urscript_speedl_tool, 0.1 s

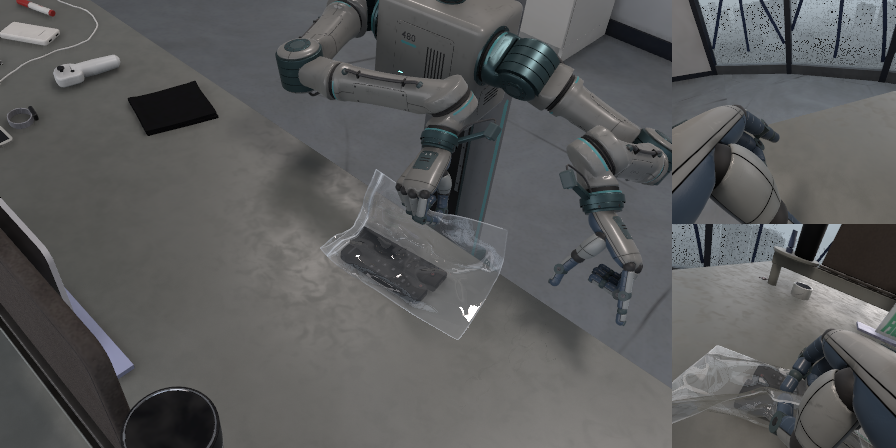R 182 828 848, 17 92 -35, -66 -15 -73, 0, tips 16 40 103, 20 51 102, 7 33 70, -8 28 64, -17 31 56. L 397 802 670, -41 82 -41, -67 4 75, 64, tips 15 10 122, 16 -103 119, 6 -36 87, -8 -31 78, -18 -32 71. Camera 908, 1 70 72, 100 -2 0

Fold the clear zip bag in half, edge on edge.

speedl(in_tool([0.000, 0.000, 0.000, 0.00, 0.00, 0.00]), a=5) # right
rq_move(255) # right
set_thumb([0.000, 0.000, 0.000]) # right
set_index([0.000, 0.000, 0.000]) # right
set_middle([0.000, 0.000, 0.000]) # right
set_ring([0.000, 0.000, 0.000]) # right
set_little([0.000, 0.000, 0.000]) # right
speedl(in_tool([0.000, 0.000, 0.000, 0.00, 0.00, 0.00]), a=5) # left
rq_move(80) # left
set_thumb([0.000, 0.000, 0.000]) # left
set_index([0.000, 0.000, 0.000]) # left
set_middle([0.000, 0.000, 0.000]) # left
set_ring([0.000, 0.000, 0.000]) # left
set_little([0.000, 0.000, 0.000]) # left
